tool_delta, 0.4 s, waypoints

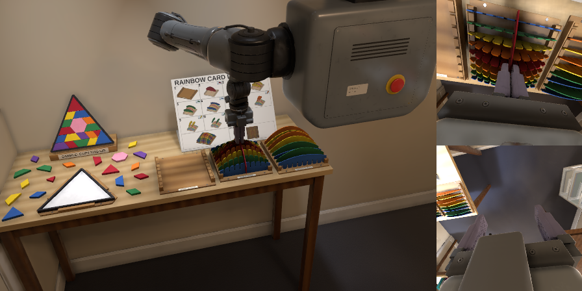R 630 429 1427, 0 100 0, 97 0 23, 94. L 49 736 1222, 0 100 0, 98 0 22, 7. Base. Camera 840, -2 53 85, 100 4 0

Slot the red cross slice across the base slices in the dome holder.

R500500500 L500500498500500500510 B500500500
